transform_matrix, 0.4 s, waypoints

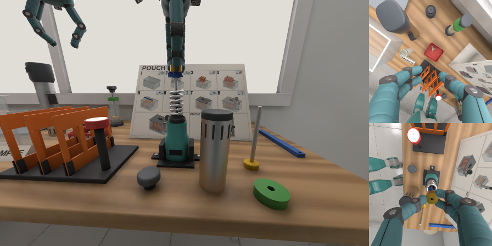R 462 -47 219, 0 0 -100, 100 -8 0, 14, tips 0 -15 145, 12 17 147, -12 16 146. L 642 257 302, 0 -1 -100, 38 -93 1, 32, tips 0 25 146, 12 -24 147, -12 -24 146. Base. Camera 189 -16 166, 95 -17 -26, -17 -98 0
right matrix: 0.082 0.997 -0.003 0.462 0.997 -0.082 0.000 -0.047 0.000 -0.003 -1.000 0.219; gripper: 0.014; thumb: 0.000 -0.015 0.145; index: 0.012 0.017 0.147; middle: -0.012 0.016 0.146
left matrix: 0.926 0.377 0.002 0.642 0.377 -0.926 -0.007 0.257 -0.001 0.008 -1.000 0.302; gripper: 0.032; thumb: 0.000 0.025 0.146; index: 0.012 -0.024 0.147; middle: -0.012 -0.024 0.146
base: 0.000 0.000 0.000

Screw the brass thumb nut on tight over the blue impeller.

right matrix: 0.836 0.549 -0.001 0.462 0.549 -0.836 0.003 -0.047 0.001 -0.003 -1.000 0.219; gripper: 0.000; thumb: 0.000 -0.004 0.140; index: 0.012 0.005 0.143; middle: -0.012 0.007 0.143
left matrix: 0.923 0.384 -0.001 0.642 0.384 -0.923 0.002 0.256 0.000 -0.002 -1.000 0.302; gripper: 0.033; thumb: 0.000 0.025 0.145; index: 0.012 -0.025 0.146
